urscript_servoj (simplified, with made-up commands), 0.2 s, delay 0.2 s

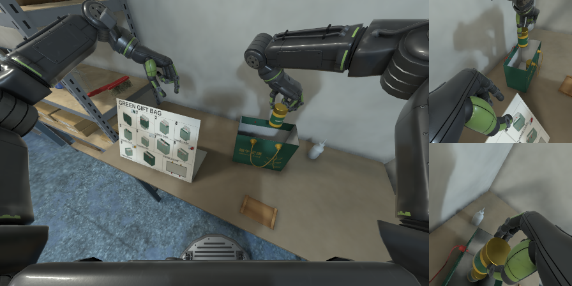R joints 117 20 -123 76 94 -110 150, 543 -250 1094, 10 -13 -99, -25 -96 10, 43, tips 15 15 124, 24 73 125, 6 74 125, -10 43 56, -22 41 51. L joints 100 38 -83 64 129 -83 -19, 535 147 1162, -37 -22 -90, -53 85 1, 15, tips 15 -26 125, 15 -68 126, 6 -44 74, -10 -40 66, -21 -39 59. Torso joints 449. Base. Head 0 50. Camera 102 0 1413, 64 0 -77, 0 -100 0
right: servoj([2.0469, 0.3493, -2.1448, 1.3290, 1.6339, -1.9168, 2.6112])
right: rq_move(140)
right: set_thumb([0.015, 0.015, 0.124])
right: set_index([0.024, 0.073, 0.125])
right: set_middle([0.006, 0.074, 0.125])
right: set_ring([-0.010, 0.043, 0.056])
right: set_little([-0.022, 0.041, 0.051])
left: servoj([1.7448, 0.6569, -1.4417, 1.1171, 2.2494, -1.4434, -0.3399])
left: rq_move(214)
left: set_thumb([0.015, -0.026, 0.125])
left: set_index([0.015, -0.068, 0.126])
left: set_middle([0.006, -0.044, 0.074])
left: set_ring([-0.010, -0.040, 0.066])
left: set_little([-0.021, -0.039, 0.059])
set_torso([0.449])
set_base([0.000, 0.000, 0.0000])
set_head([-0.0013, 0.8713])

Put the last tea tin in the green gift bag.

right: servoj([2.0034, 0.3428, -2.1480, 1.3287, 1.6110, -1.8853, 2.6387])
right: rq_move(180)
right: set_thumb([0.019, 0.045, 0.116])
right: set_index([0.022, 0.058, 0.121])
right: set_middle([0.006, 0.059, 0.120])
right: set_ring([-0.010, 0.044, 0.055])
right: set_little([-0.021, 0.041, 0.052])
left: servoj([1.7447, 0.6557, -1.4418, 1.1147, 2.2494, -1.4440, -0.3409])
left: set_thumb([0.016, -0.026, 0.125])
left: set_ring([-0.010, -0.040, 0.065])
left: set_little([-0.021, -0.040, 0.060])
set_base([0.000, 0.000, 0.0004])
set_head([0.0003, 0.8707])
